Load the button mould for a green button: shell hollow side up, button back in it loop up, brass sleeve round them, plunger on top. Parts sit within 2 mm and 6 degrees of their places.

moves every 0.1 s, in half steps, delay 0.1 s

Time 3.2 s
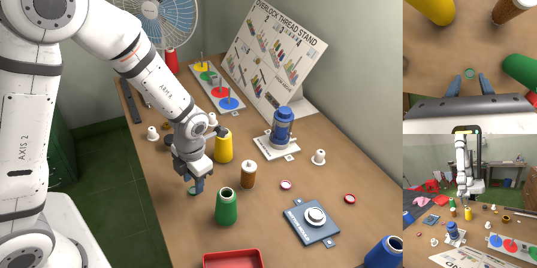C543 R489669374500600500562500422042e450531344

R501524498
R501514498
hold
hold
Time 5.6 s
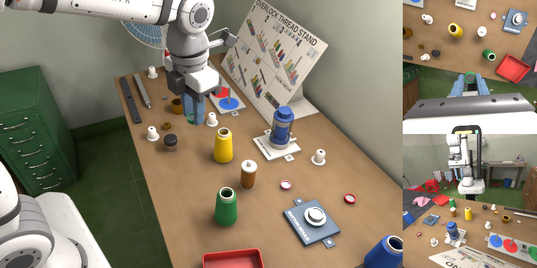C543 R493605373500600500562500421028e422520320

R588472474
R606498468500500500500
R610504468
R606502466
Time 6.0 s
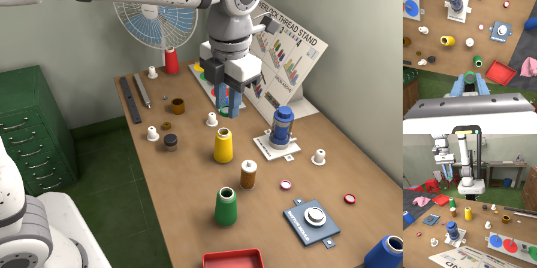C543 R512599366499600500562500421028e430521324

R606502466
R608502467
R608502467
R606500466501500498500
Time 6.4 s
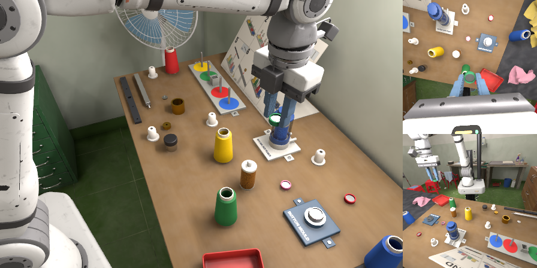C543 R535599359499600500562500421028e447526327

R606502466
R595520470
R575550475
R550580482
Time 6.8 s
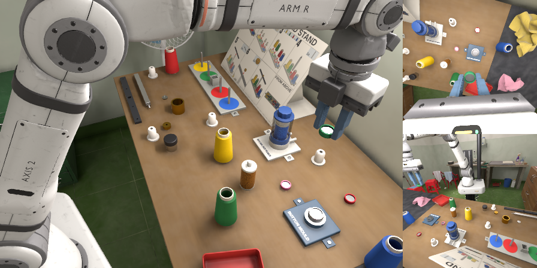C543 R557602352499600500562501421028e466535329

R529600491
R516608496
R509610496
R507610498
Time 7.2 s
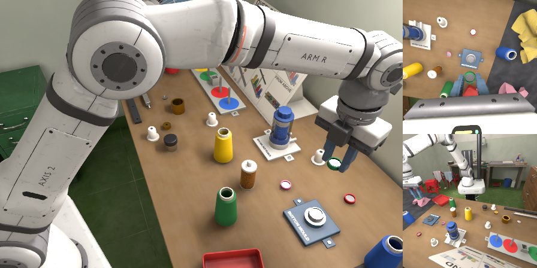C543 R563623350500600500562500422028e475541329

R504610499
R502606501
R501600498
R501584498
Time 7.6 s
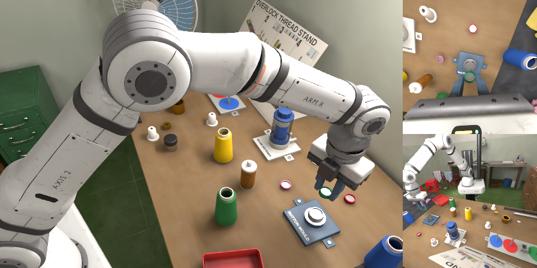C543 R564647350500600500562500422028e482547331

R500562500
R500534500
R500512500
R498502499
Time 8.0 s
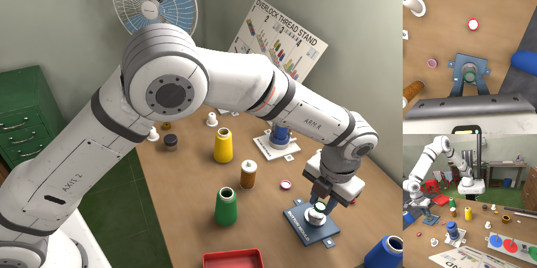C543 R564659349500600500562500422028e487552332

hold
hold
R500506500
R498516501
R498522501
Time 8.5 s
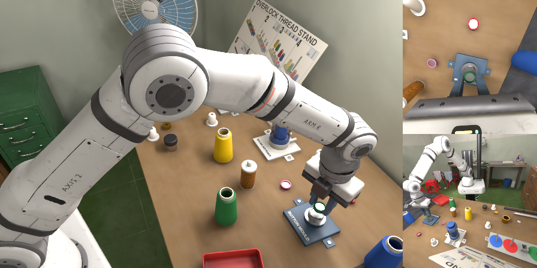C543 R564659349500600500562500422028e487552332

R498518501
R500514500
R500510500
R500508500
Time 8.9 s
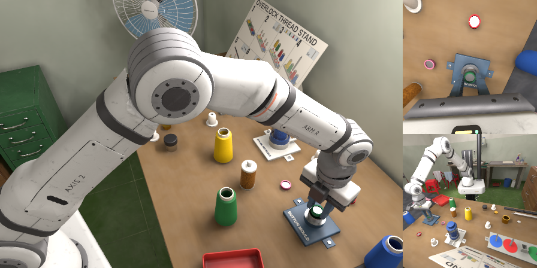C543 R563664350500600500562500422028e488554332

R500506500
hold
hold
hold
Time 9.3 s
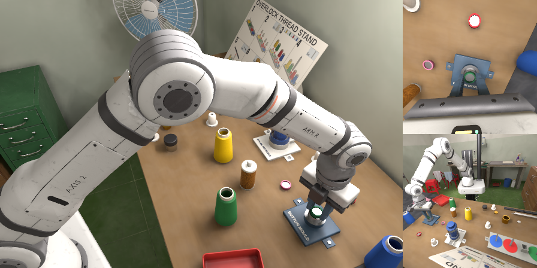C543 R564665350500600500562500422028e489554332

R500502500500500500510
R500502500500500500506
hold
hold
R500494500500500500506
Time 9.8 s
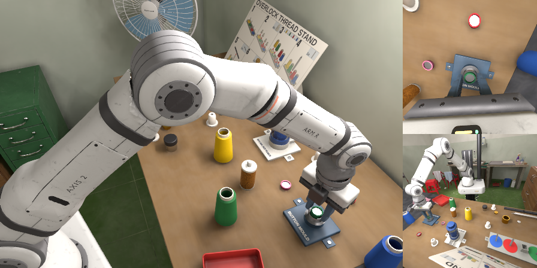C543 R564665350500600500562500422034e489555332

R498476501
R492458508500500500489
R474454536
R454460564
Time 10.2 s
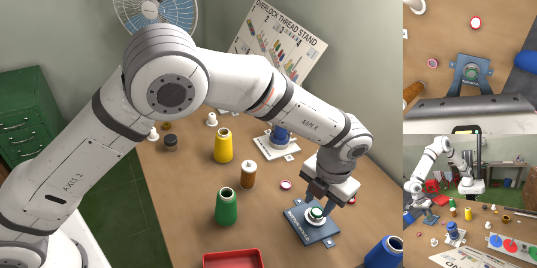C543 R562659351500600500562500422033e487552332

R444470584
R442480592
R445488595
R447490598
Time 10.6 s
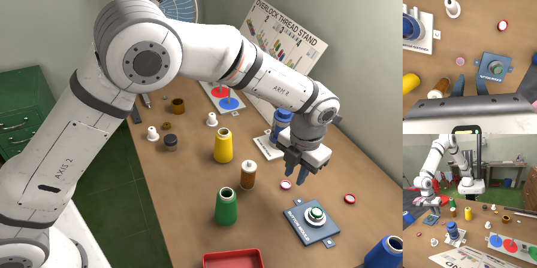C543 R551654370500600500562500422025e478546339

R449492598
R448494600
R448496600
R449496598
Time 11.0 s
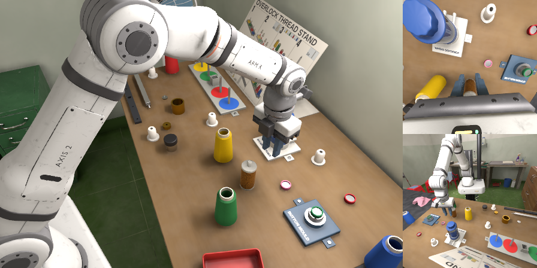C543 R540652392500600500562500422025e472545349

R447496598
R443498595
R440498594
R436498591
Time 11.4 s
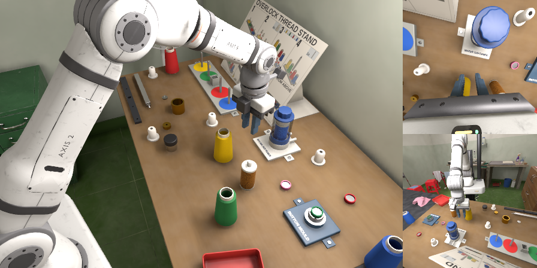C543 R528651413500600500562500422025e467547359

R433500588
R430500585
R424500581
R421500578
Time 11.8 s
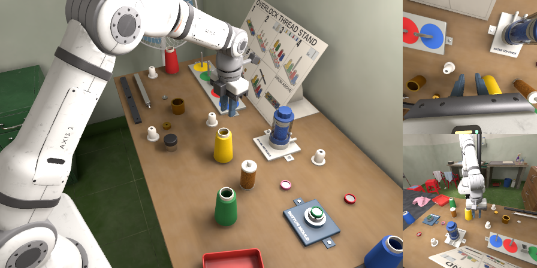C543 R514651432500600500562500422025e461549368

R418502575
R416504575
R416504573
R415504570
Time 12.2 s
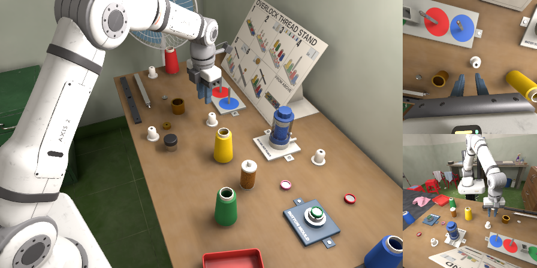C543 R496652449501600500562500422025e453552377

R415506570
R416508573
R418512575499500502500
R422514574
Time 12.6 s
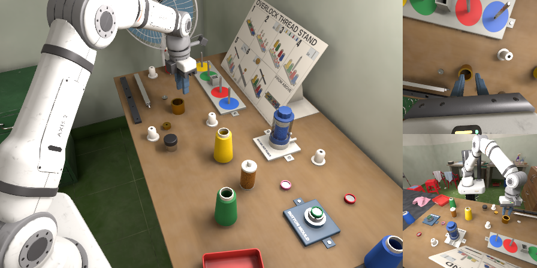C543 R478654465500600500562500422025e445556386

R429520572
R439524566
R456528548
R476528529
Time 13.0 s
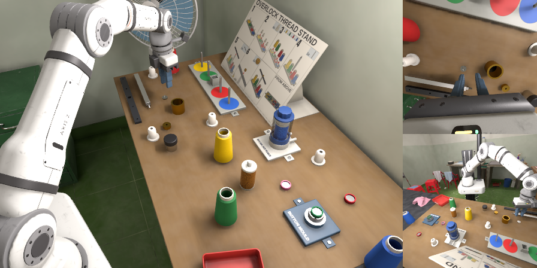C543 R464658480500600500562500422025e439566396

R491516512
hold
hold
hold
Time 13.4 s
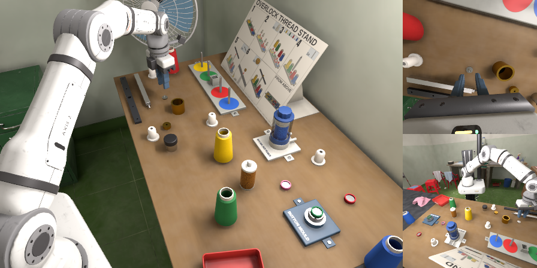C543 R461661483500600500562500421025e438571399

hold
R498506499500522500500
R498516499500546500500
R498524499500564500500
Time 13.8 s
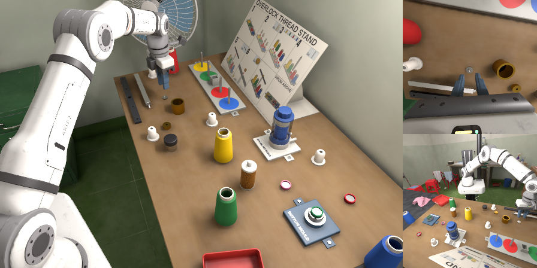C543 R461662483500600500553500415025e438571399

R498528499498574499500
R498532499498578499500
R499534502500576500500
R500530500500568500500
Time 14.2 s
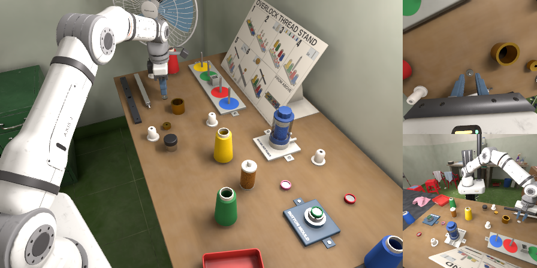C543 R461669483500600500501500400025e438573401

R501522498500554500500
R500516500500532500500
R500510500
R500506500
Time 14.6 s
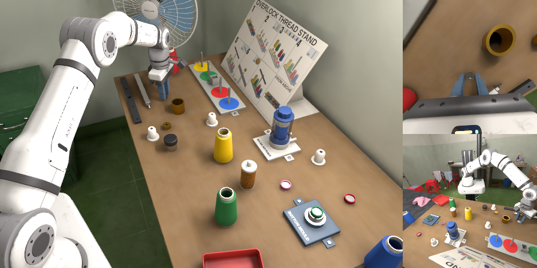C543 R461673483500600500468500405025e438576402

hold
hold
hold
R500498500500500500485
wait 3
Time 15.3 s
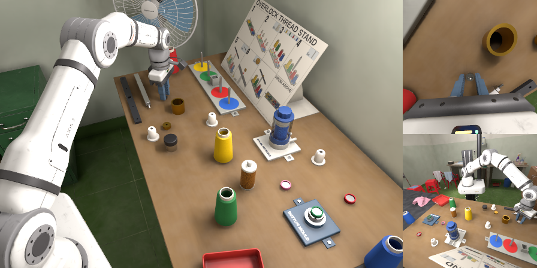C543 R461674483500600500468500405024e438576402

hold
hold
R501488498
R501468498500500500497
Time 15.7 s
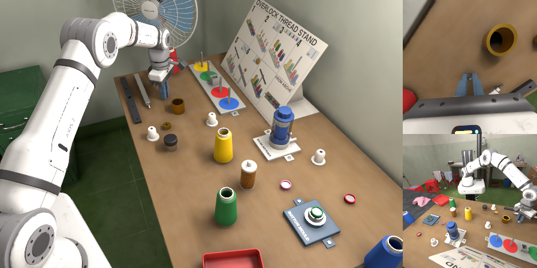C543 R461674483500600500468500405012e438576402

R507444489
R519424474
R534418457
R547426440
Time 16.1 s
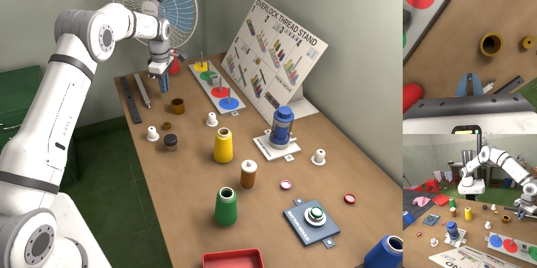C543 R463663480500600500468500405011e439569398

R557438428
R561450421
R563460420
R565468418
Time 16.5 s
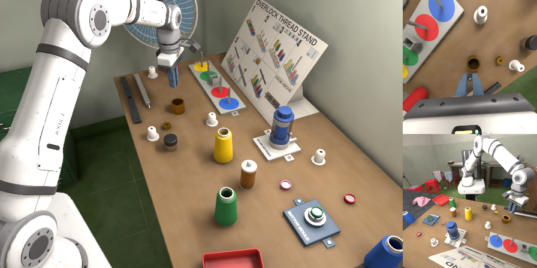C543 R474649465500600500468500405011e442555386

R568472415
R569476413
R568482415
R568486415
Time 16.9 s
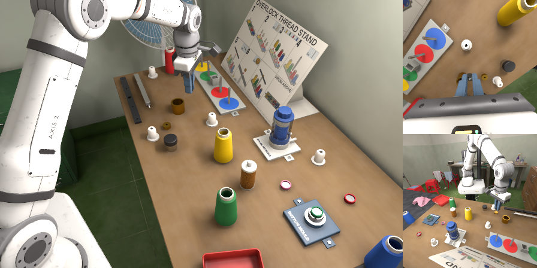C543 R489643447500600500468500405011e447545373

R569486413
R569488413
R569492413
R569494413501500498500
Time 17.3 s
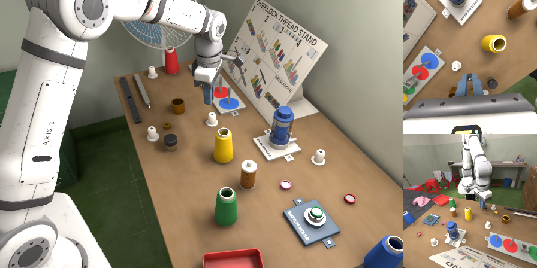C543 R503640428500600500468500405011e452540363

R570494411
R570494411
R571496413
R569498413
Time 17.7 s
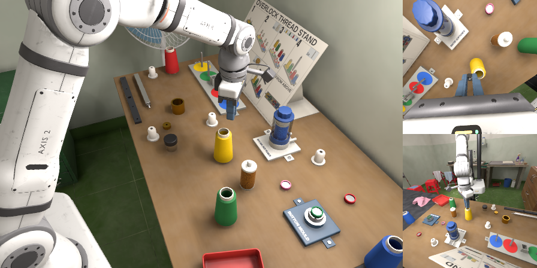C543 R518639408500600500468500405011e457537353

R569500413
R569502413
R569504413
R569506413
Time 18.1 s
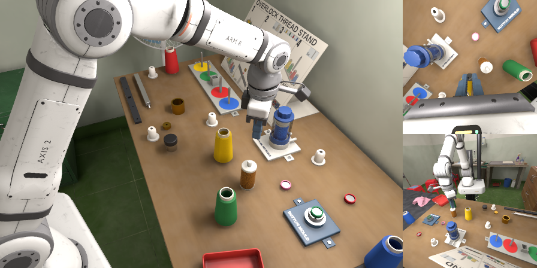C543 R533639389500600500468500405011e463538345

R569508413
R569512413
R568518415
R567526414
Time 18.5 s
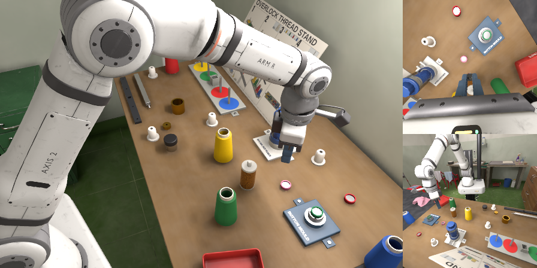C543 R548641370500600500468500405011e471541338

R563538422
R556550432
R538556452
R519552476
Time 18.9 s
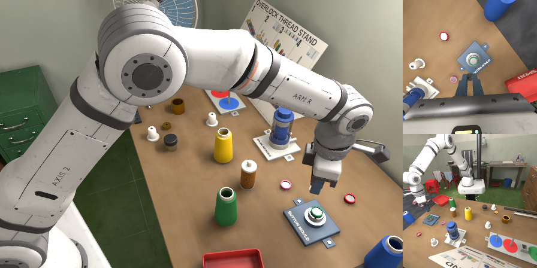C543 R561649353500600500468500405011e482547332

R506534491
R501514498
hold
hold
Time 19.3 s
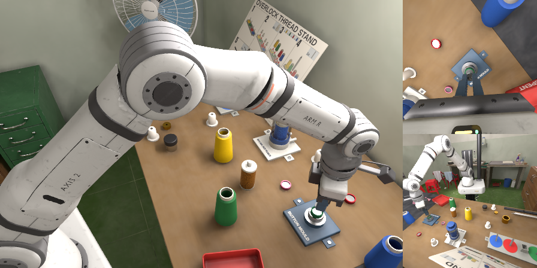C543 R564657349500600500468500405011e486551331

hold
hold
R500510500
R500520500
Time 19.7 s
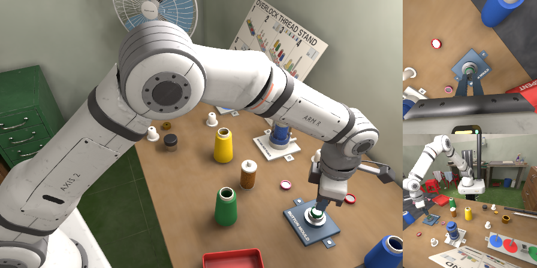C543 R564657349500600500468500405011e486551332

R500522500
R500518500
R500512500
R500510500
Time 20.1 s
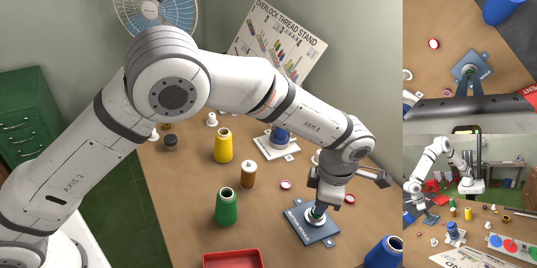C543 R564661349500600500468500405011e487553332

R500508500
R498506499
hold
hold
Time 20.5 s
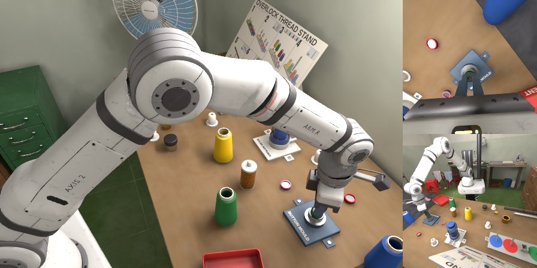C543 R564663349500600500468500405011e488554332

hold
R502500501500500500505
hold
hold
hold
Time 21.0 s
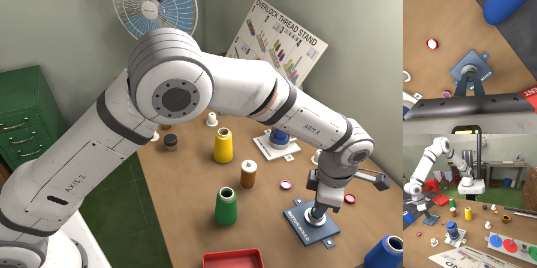C543 R564663350500600500468500405016e488554332

R498496499500500500506
R498480499
R497458505500500500540
R484440521
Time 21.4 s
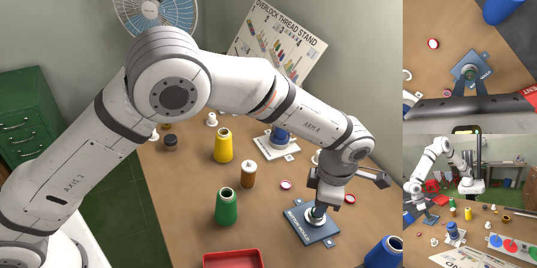C543 R564660350500600500468500405027e487553332

R469434539
R451442559
R441456573
R435468580
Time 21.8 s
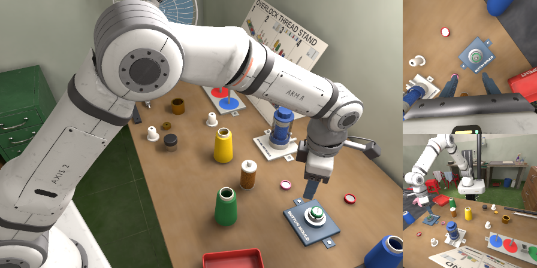C543 R556647360500600500468500405062e479546334

R432476583
R432484583
R432488583
R432490583
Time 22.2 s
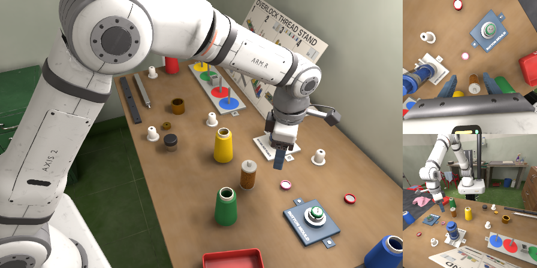C543 R542643378500600499468500405062e469540341

R432492585
R432494585
R432496583
R432498583
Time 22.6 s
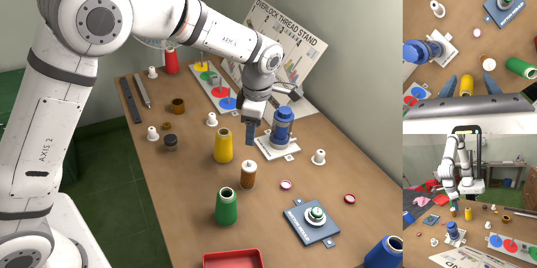C543 R527641397500600499468500405062e462538348

R432500583
R433502586
R432502585
R432502583
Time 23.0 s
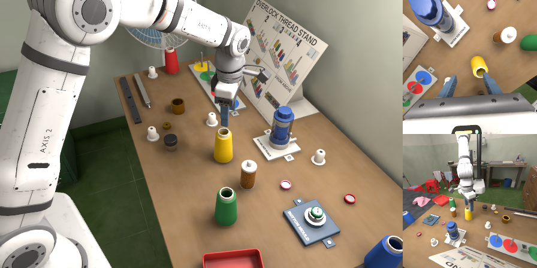C543 R513641415501600500468500405062e456538356

R432502583
R432506583
R432510583
R432512583
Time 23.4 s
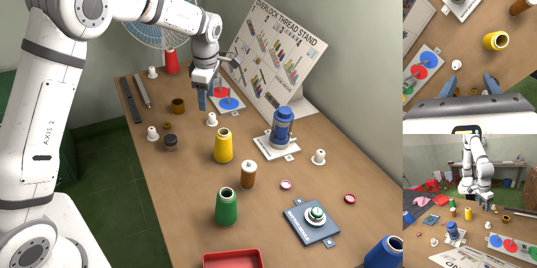C543 R498642434501600500468500405062e451541365

R434516584
R435522582
R435528580
R441538571
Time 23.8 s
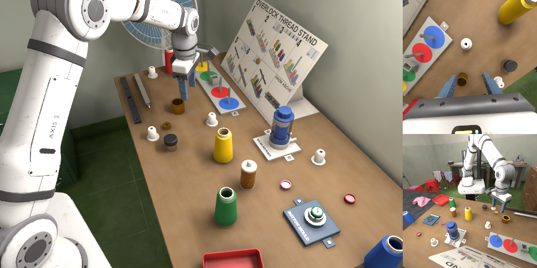C543 R484647452501600500468500405062e446547376

R450548561
R469548539
R485540519
R497522505
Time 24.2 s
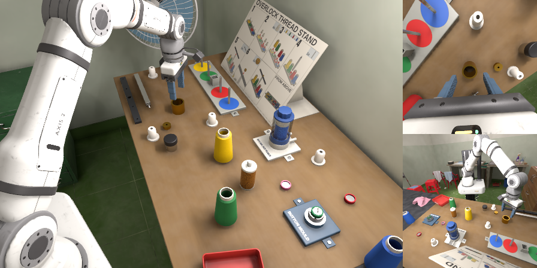C543 R475656463501600500468500405062e443555386

hold
hold
hold
hold
R499514498
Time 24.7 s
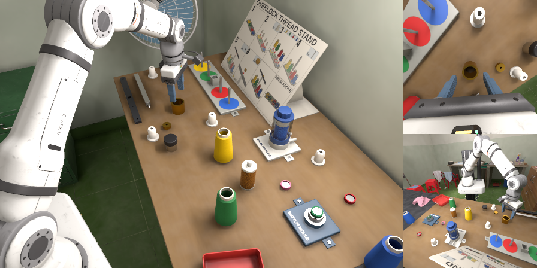C543 R475658464500600500468500405062e443557387

R497530497
R498542499
R500544500
R500536500
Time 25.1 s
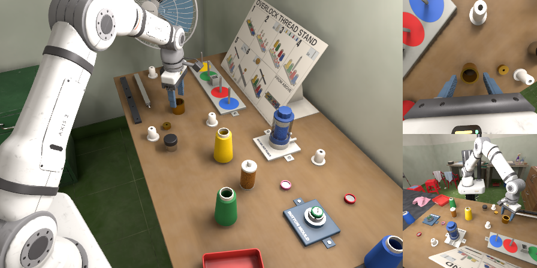C543 R475665464500600500468500405062e444559389

R500526500
R500512500
hold
hold
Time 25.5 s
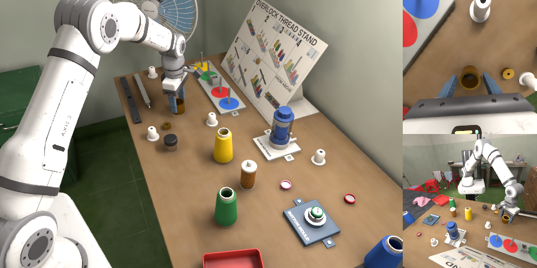C543 R475670463500600500468500405062e445562391

hold
R500500500500500500479
hold
hold
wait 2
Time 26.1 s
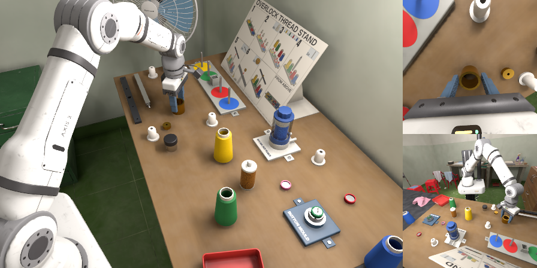C543 R475670463500600500468500405049e445562391

hold
R498496499
R501480498
R503458497
R509432490
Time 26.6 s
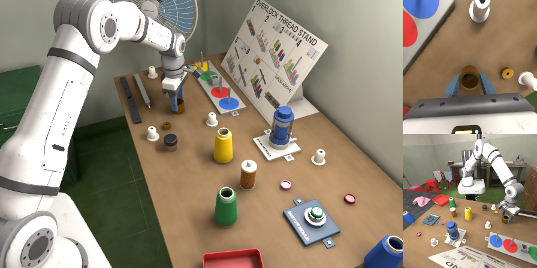C543 R475669463500600500468500405047e444561390

R516414479
R529412462
R542420445
R553436435
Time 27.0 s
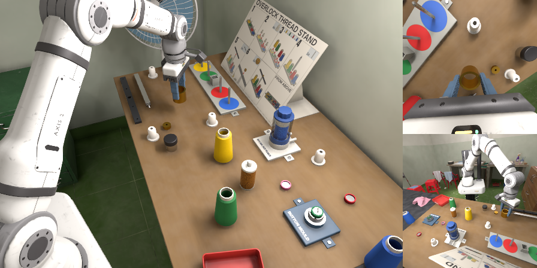C543 R478652459501600500468501405047e444552383

R559448429
R561458425
R563466422
R565474420
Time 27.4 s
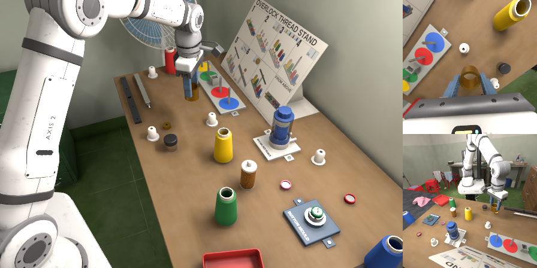C543 R490640443500600501468501405047e447543371

R565480418
R565484418
R565488418
R566490416
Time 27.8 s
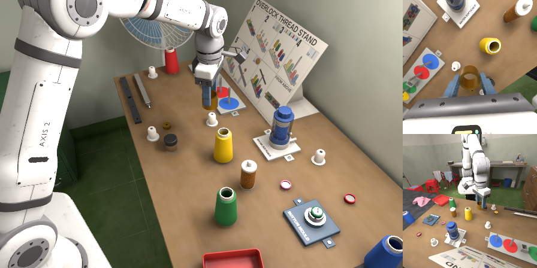C543 R504636426500600500468500405047e451538360

R568494417
R565496418
R565496418
R567498419
